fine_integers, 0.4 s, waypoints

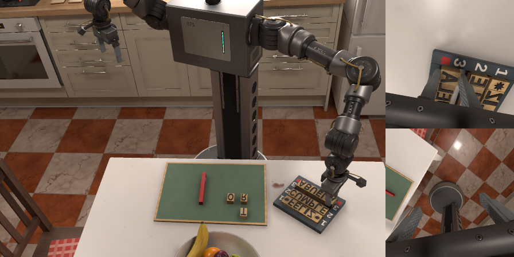R 371 -300 1192, 0 0 -100, -34 -94 0, 110. L 397 616 787, 0 0 -100, 97 -26 0, 35. Camera 1389 721 1999, -62 -42 -66, -48 87 -10
37052,-30044,119167,30934,-5473,-16,11000,39733,61569,78681,-24877,-19104,16,3486

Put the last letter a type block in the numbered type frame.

37064,-30053,119157,30928,-5511,-22,11000,39620,61616,78078,-24882,-19093,9,2904
